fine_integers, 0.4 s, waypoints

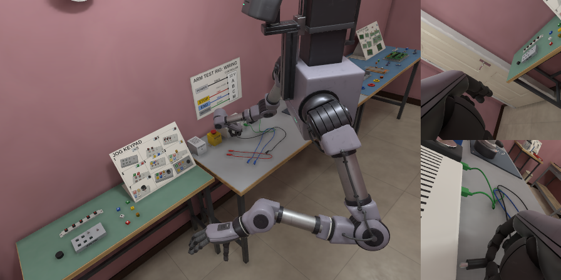R 270 -584 36, 4 -4 -100, -99 -14 -3, 0, tips 14 38 108, 21 52 109, 5 45 63, -12 42 56, -28 39 51. L 442 383 263, 43 27 -86, -89 26 -37, 96, tips 15 12 123, 26 -105 124, 5 -106 125, -16 -106 122, -40 -102 103. Base. Camera 351 886 1067, 5 -82 -58, -99 2 -12
27029,-58432,3564,23671,-20588,809,0,1434,3781,10821,2125,5155,10948,500,4473,6271,-1171,4221,5622,-2760,3946,5098,44203,38284,26345,-16479,20252,-851,9600,1503,1198,12309,2592,-10543,12444,500,-10619,12530,-1612,-10634,12168,-3972,-10202,10318,0,0,0

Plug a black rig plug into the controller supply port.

28034,-59314,3481,23006,-21322,816,0,1734,4887,10264,2032,4150,10314,500,4478,6266,-1160,4225,5614,-2716,3863,5164,44190,38290,26343,-16481,20261,-856,9600,1500,1195,12310,2592,-10540,12445,500,-10616,12531,-1612,-10634,12168,-3972,-10201,10319,-43,-47,-4
